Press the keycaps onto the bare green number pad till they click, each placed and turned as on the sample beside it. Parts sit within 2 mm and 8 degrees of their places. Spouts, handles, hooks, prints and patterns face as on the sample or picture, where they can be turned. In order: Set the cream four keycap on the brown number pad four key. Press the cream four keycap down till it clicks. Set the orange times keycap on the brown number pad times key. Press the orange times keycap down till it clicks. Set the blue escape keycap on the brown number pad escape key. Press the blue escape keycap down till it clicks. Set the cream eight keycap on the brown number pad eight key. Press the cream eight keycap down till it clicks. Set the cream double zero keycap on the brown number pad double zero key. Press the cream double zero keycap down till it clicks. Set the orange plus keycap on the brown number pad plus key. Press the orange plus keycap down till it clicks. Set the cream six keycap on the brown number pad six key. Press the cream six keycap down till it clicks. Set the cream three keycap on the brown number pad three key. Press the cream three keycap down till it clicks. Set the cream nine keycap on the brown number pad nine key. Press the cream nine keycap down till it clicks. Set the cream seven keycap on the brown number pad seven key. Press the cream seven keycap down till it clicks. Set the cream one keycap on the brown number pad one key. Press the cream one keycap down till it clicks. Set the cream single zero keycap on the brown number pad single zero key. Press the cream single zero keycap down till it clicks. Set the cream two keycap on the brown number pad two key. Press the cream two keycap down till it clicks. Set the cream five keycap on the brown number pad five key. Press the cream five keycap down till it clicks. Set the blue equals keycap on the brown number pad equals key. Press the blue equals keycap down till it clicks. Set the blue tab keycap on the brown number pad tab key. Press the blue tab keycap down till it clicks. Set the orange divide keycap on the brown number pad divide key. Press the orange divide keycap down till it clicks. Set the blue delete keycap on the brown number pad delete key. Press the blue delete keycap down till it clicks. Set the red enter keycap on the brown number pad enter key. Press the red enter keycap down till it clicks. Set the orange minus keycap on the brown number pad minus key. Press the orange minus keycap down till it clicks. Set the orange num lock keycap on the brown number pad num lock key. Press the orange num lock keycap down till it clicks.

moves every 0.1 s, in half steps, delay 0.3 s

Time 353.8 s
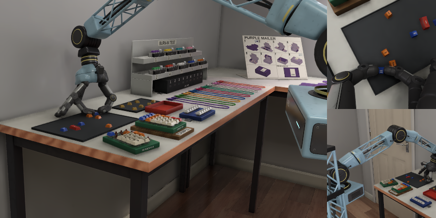C514 R440583561518593468413500450011t500481657i530623658m500515660r470626655e512464526

R502518498i500495504r500493506
R502524498i500495504
R502530498
R502532500
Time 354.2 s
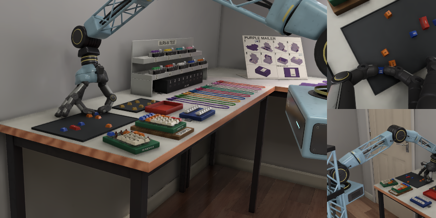C514 R440583561518593468413500450011t500481657i530617663m500515660r470626656e512464526

R502530500
R502526500
R502524500
R502520500
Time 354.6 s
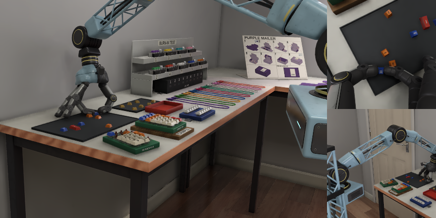C514 R440583561517593468413499450011t500481656i530612667m500515659r470626655e512464527

R502516500
R502514500
R502510500
R502508498
R502504498
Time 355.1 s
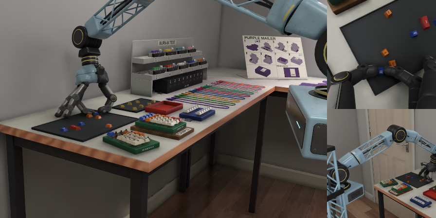C514 R440583561517593468413499450011t500481656i530612667m500515659r470626656e512464526

R502502498
R502500500
R502496500
R502492500
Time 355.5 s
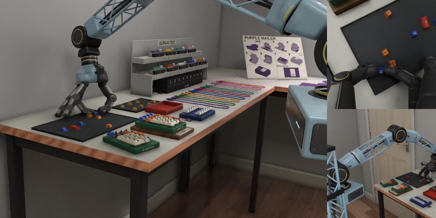C514 R440583561518593468413500450011t500481657i530612667m500515660r470626656e512464526

R502486500t500502499i500499500m500497499r500493506
R502482500r500492506
R502482500r500492506
R500488500r500493505
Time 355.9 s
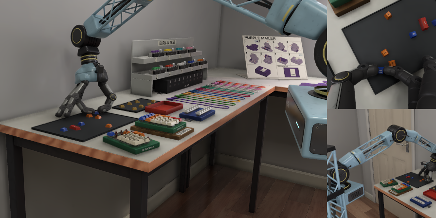C514 R440581561519593468413500450011t500481658i530612667m500515660r470622659e512464526

R500494500
hold
hold
R507490485500498500500
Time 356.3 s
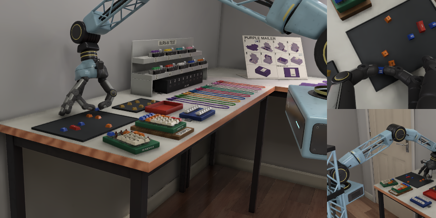C514 R440578561520593468414501450010t500481658i530611667m500515660r470614665e512462525

R516480467500496500500
R527476438500492500500e511434461
R540484417500490498500e515424453
R545492402500488498500
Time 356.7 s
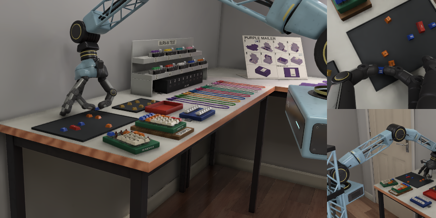C514 R440578560520593468414502449010t500481658i530611667m500515660r470611667e513461525

R547492400500486500500
R545492402500486500500
R545492402500488498500
R545494402500488498500
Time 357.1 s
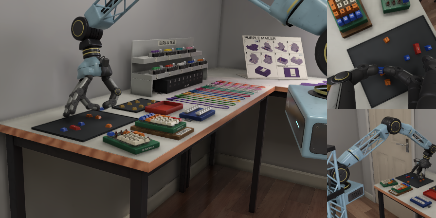C514 R448574544523593470417502444010t500481658i530611667m500515660r470611667e516447517

R545494402500488498500t500503499i500499501r500499501
R545494402500488500500r500498501
R545494404500488500500
R542498415500488498500
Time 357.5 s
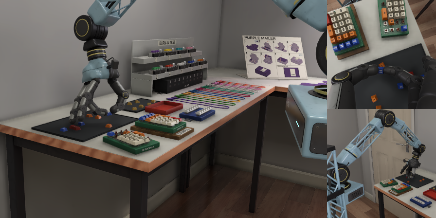C514 R458573522526593473424502436010t500481658i530611667m500515660r470611667e521431505

R533502429500490498500
R521510452
R512514475498498500500
R505512492
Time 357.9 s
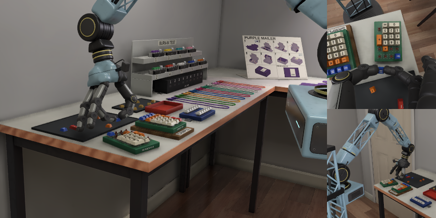C514 R467572503528593476429503429010t500481658i530610668m500515660r470609668e524424496

hold
hold
hold
hold
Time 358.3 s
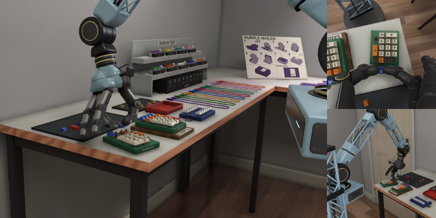C514 R470574498529593476431503428010t500481658i530610668m500515660r470609668e524424496

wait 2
R502506500498500502500
R502512500496500504500
R502514500496502504500
R502510500
R502506498
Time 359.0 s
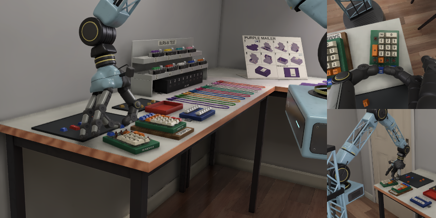C514 R469575498528593475430502428010t500481658i530610668m500515660r470609668e524424496

hold
hold
R500502500
hold
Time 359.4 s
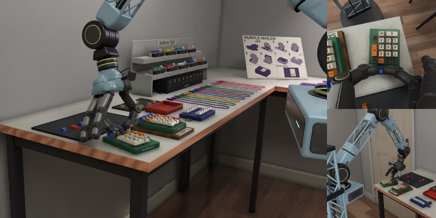C514 R470577498526593474430500429010t500481658i530610668m500515660r470609668e524425498

hold
hold
R502500498
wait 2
Rr500501500
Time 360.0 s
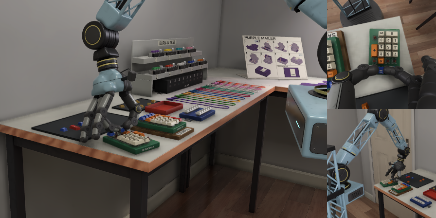C514 R470577498526593474430500429010t500481658i530610668m500515660r470609668e524425498

Rm500497499
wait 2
R500498498
R500494498
R500488500
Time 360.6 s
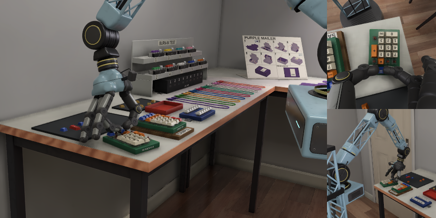C514 R470577498526593474430500429008t500482658i530610668m500514660r470611668e524424498

R500486502t500502499
R498490504m500498499
R496494504t500502500
R496498502t500502501i500515489m500498501r500514489
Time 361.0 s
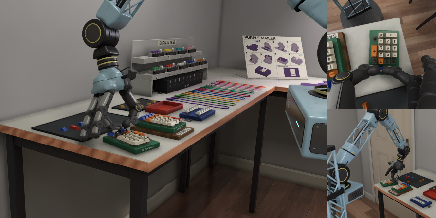C514 R470576498526593474430500429005t500483657i530610668m500512659r470610668e524424497

Rt500504501m500497501
Rt500504501m500497501
Rt500498500i500503497m500505500
Rt500494500m500509500
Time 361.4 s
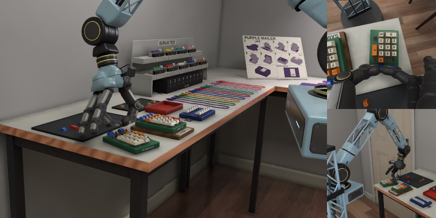C514 R469574499526593474430500429001t500485657i530619662m500510659r470618663e525423497

hold
hold
Rt500498500
hold
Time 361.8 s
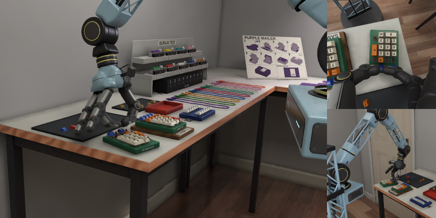C514 R469574499526593474430500429008t500483658i530624657m500514660r470624657e525423497

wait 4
R502502498t500503500m500498500
R502504496t500506500m500495500
R502504496500500498500
R500502498t500504500m500495500
R500506500t500504500m500495500
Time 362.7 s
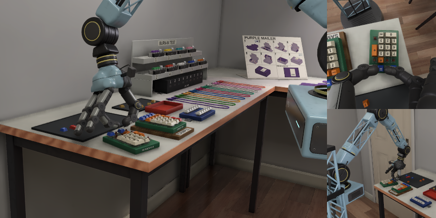C514 R469575498526593474430500429009t500483658i530625657m500515660r470624657e525423497

R500512500m500495500
R500514500t500504500m500496500
R500512500t500501499i500499501m500498499
R500514500t500501499i500495504m500496498r500495504
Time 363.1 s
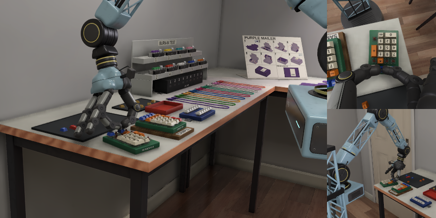C514 R470576498527593474430500429000t500488658i530625657m500510660r470624657e524424497

R500518500t500503498i500493506m500493496r500493506
Ri500492506m500493497r500492506
Ri500492506r500492506
Ri500492506r500492506
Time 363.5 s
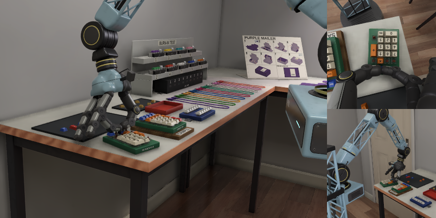C514 R469578498527593474430500429000t500489656i530621660m500508658r470620660e523425498

Ri500492505r500492505
R500510500i500493504r500493504
R498492502500504500500t500499501i500501500m500498499r500501500
R492474507500510500500t500493502i500510493m500505501r500511493
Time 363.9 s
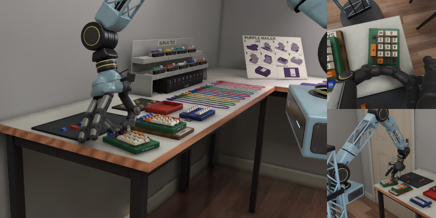C514 R469578498527593474430500429000t500490655i530611668m500508658r470611668e523425498

R483470515500520500500t500490502i500515489m500511501r500514489
R472478524500532500500t500491502i500512490m500510501r500512491
R466494529500538498500t500494501m500507501
R466500529500540498500t500497500i500503497r500504497
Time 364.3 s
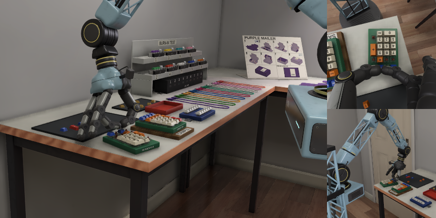C514 R468575499525593473427500432001t500486657i530614665m500510659r470615665e524424497

R466502529500540500500
R466502529500540502500
R466502531500540502500
R466502529500538500500
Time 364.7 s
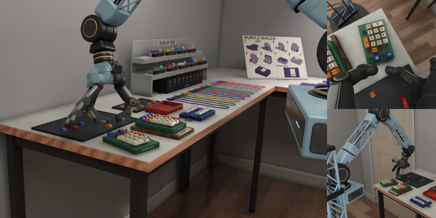C514 R461573504518593467411501454017t500479658i530624657m500519660r470625657e524425500

R464502529500538500500
R464502527500538500500
R466502529500540500500
R466502529500540500500
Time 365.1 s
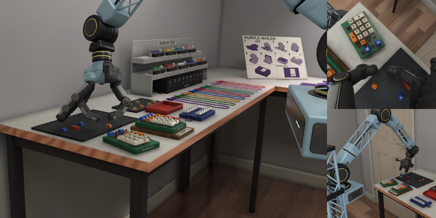C514 R453574511507593463401501484017t500479658i530624657m500519660r470625657e523428503

R468504528500540500500
R466502529500538502500
R466500531500538502500
R466502531502540500500
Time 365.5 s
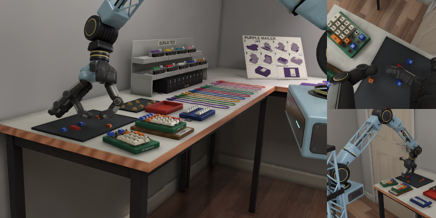C514 R447574516499593462400502509017t500479658i530624657m500519660r470625657e522430505

R466502529502540500500
R466502527500538500500
R472506524500534502500
R476510522500528502500
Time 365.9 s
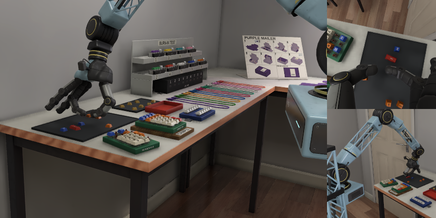C514 R438574523487593465408502539017t500479658i530624657m500519660r470625657e521432505

R483514511500520500500
R490516507500512500500
R498512502
R500504502
